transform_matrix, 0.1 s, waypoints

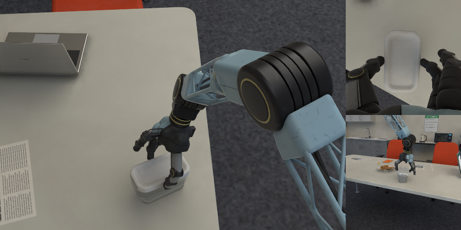R 778 -118 841, 6 42 -90, 93 -35 -10, 92, tips 0 -61 176, 30 96 176, 0 54 178, -30 95 176. Camera 272 344 1962, 43 -44 -79, -74 -68 -2
matrix: 0.361 0.931 0.063 0.778 0.834 -0.352 0.424 -0.118 0.417 -0.100 -0.903 0.841; gripper: 0.092; thumb: 0.000 -0.061 0.176; index: 0.030 0.096 0.176; middle: 0.000 0.054 0.178; ring: -0.030 0.095 0.176

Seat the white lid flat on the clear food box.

matrix: 0.362 0.930 0.056 0.777 0.834 -0.350 0.427 -0.116 0.417 -0.108 -0.903 0.828; gripper: 0.078; thumb: 0.000 -0.049 0.176; index: 0.030 0.095 0.176; middle: 0.000 0.038 0.177; ring: -0.030 0.096 0.176
